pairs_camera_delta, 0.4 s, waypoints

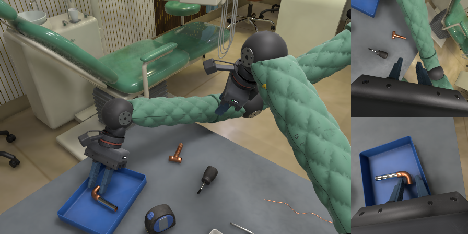R -215 190 812, -30 95 11, -86 -31 39, 30. L 120 -34 757, -25 43 86, 32 -81 50, 36. Camera 663, -2 -79 -61

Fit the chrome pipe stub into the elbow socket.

R: position x=+0 y=-6 z=-6 | L: position x=+0 y=+0 z=+0
